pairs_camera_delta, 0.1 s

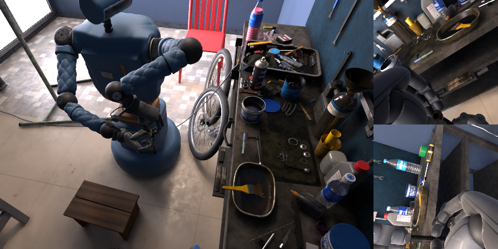R -135 59 989, 95 -32 -1, 31 93 -22, 0, tips 17 36 108, 24 52 109, 6 45 63, -14 43 56. L -141 23 944, 0 64 77, -100 0 0, 12, tips 16 -33 123, 25 -62 124, 6 -61 124, -14 -42 56. Camera 876, 0 -65 -76

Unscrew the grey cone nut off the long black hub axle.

R: position x=+0 y=-1 z=+0 thumb thumb_x=+5 thumb_y=+15 thumb_z=-6 index index_x=-1 index_y=-19 index_z=-18 middle middle_x=+0 middle_y=+0 middle_z=+0 ring ring_x=+0 ring_y=+0 ring_z=+0 | L: position x=+0 y=-2 z=+1 rotation rx=-0.4 ry=+15.5 rz=+18.4 grip=+5 thumb thumb_x=+0 thumb_y=+3 thumb_z=+0 index index_x=+0 index_y=-4 index_z=+0 middle middle_x=+0 middle_y=-4 middle_z=+0 ring ring_x=+0 ring_y=+0 ring_z=+0
